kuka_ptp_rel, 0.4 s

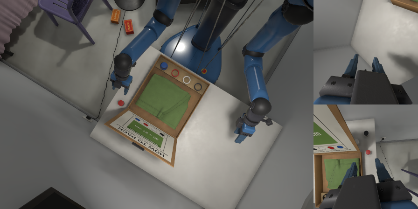R joints 5 15 101 5 -90 -9, 611 -238 290, 45 5 -89, 11 -99 0, 55. L joints 22 1 125 3 -87 -95, 513 380 346, 60 19 -78, -75 -22 -63, 44. Torso joints 839. Base. Camera 632 -10 1445, -4 -2 -100, -52 86 0

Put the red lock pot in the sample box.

R: PTP_REL {A1 0.25, A2 6.16, A3 -6.23, A4 0.81, A5 3.51, A6 -0.99}
L: PTP_REL {A1 0.06, A2 -0.04, A3 0.06, A4 0.05, A5 -0.01, A6 -0.04}
